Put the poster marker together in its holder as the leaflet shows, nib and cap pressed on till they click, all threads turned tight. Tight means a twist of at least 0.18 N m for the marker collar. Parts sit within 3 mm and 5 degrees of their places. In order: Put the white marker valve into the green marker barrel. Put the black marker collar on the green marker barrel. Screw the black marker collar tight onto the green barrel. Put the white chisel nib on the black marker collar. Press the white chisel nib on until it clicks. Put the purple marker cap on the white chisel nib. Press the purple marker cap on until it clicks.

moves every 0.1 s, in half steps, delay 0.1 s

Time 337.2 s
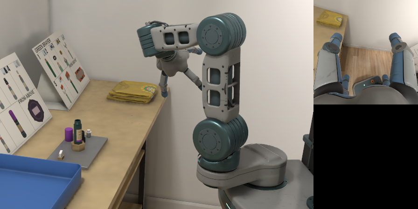C521 R526615634533559574573533441160t500407658i593500658m500593658r407500658e543560537

hold
B504500494
B513500480
B524499461
R497502503 B532498447
B536498441
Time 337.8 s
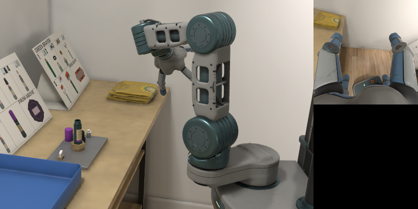C521 R525615640540559570567533434160t500407658i593500658m500593658r407500658e532560542

R501500501 B536498444
B531499453
B521499468
B509500486
R502498497
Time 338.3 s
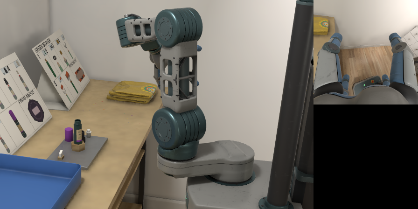C521 R525615650551559563556533424160t500407658i593500658m500593658r407500658e517560551

hold
hold
hold
hold
R476518499487486498500t500506500i494500500m500494500r506500500
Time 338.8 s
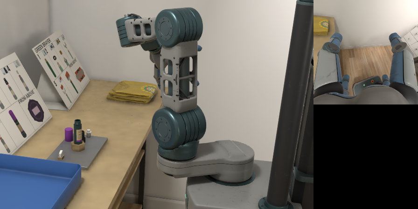C521 R525614649550559563556533424160t500407658i593500658m500593658r407500658e517560551

R451536498471468496500t500512500i488500500m500488500r512500500
R436548499460452493500
R431550498458442493500t500511499i489500499m500489499r511500499
R431550498456434495500t500511500i489500500m500489500r511500500
R436548499460430497500t500512500i489500500m500489500r511500500
